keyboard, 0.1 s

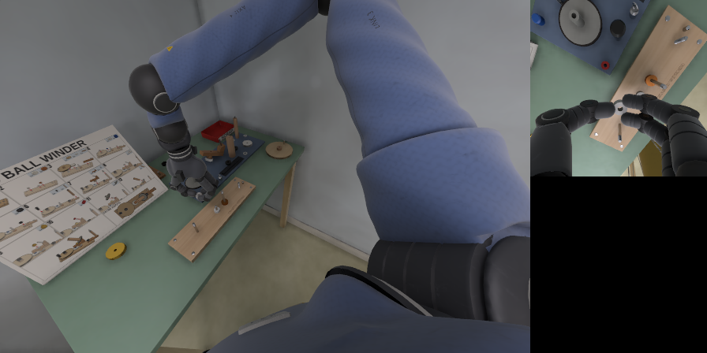R -231 480 388, 0 100 0, 100 0 -8, 9, tips 0 -17 158, 15 14 160, -15 15 160. Base. Camera 576, 0 70 71, 100 0 0

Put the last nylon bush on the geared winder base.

> d2 s18 q1 x9
